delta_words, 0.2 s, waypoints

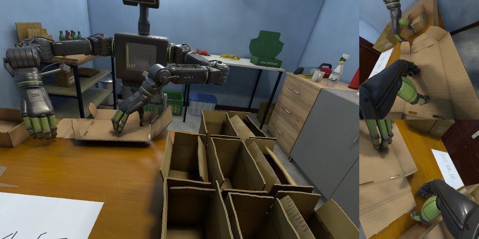R -393 352 521, -11 99 11, 65 15 -75, 50, tips 15 14 124, 21 79 126, 4 79 125, -12 80 122, -27 82 109. L -150 361 609, 0 100 0, 88 0 48, 74, tips 15 -2 124, 21 -91 126, 4 -91 125, -12 -92 122, -27 -93 108. Base. Camera 384, 5 46 89, 99 -11 0

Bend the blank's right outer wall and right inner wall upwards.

R up 1 away 1 open 1t500500500i500500500m500501500r500500500l500500500 L down 1 near 1t500499499i500500499m500501500r500500500l500500500 B500500500
